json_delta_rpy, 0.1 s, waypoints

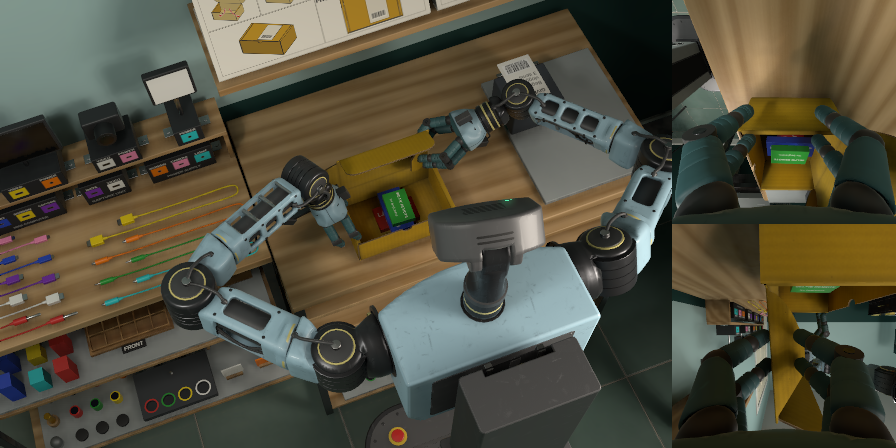R 491 -81 961, 0 94 -34, -100 0 -1, 22, tips 18 -21 131, 19 17 131, -19 20 131, -19 -19 131. L 428 121 906, 0 -26 -97, 100 0 0, 63, tips 19 40 131, 19 -39 131, -19 -41 131, -19 41 131. Base. Camera -409 298 2504, 46 -9 -88, -33 -94 -8

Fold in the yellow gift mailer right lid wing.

{"right": {"position": {"x": 5.0, "y": 17.6, "z": -0.6}, "rotation": {"roll": 0.0, "pitch": 0.1, "yaw": -0.1}, "grip": 0.00, "thumb": {"thumb_x": 0.0, "thumb_y": 19.6, "thumb_z": -7.9}, "index": {"index_x": 0.0, "index_y": -23.9, "index_z": -12.5}, "middle": {"middle_x": 0.0, "middle_y": -24.3, "middle_z": -12.0}, "ring": {"ring_x": 0.0, "ring_y": 26.0, "ring_z": -13.0}}, "left": {"position": {"x": 0.2, "y": 0.6, "z": -6.9}, "rotation": {"roll": 0.8, "pitch": 0.1, "yaw": 0.5}, "grip": 0.57, "thumb": {"thumb_x": 0.0, "thumb_y": 0.2, "thumb_z": 0.0}, "index": {"index_x": 0.0, "index_y": -0.4, "index_z": 0.0}, "middle": {"middle_x": 0.0, "middle_y": 1.0, "middle_z": 1.0}, "ring": {"ring_x": 0.0, "ring_y": 3.0, "ring_z": 0.1}}, "base": {"forward": -0.3, "left": 0.1, "turn_left": 0.0}}
